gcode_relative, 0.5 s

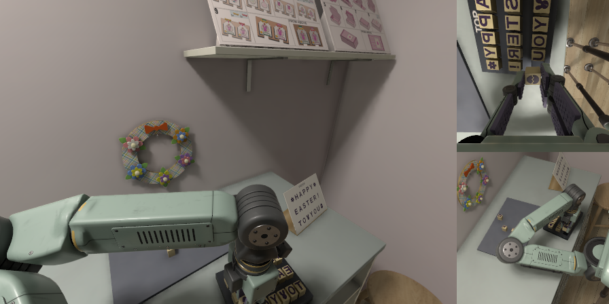R 417 -202 85, 8 -1 -100, -99 8 -8, 23. Base. Camera 235 -48 532, 78 -47 -41, -52 -85 0

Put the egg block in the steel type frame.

G91 G1 X-5.9 Y-0.2 Z-6.7 A0.2 B-0.1 C-2.1 S0.0
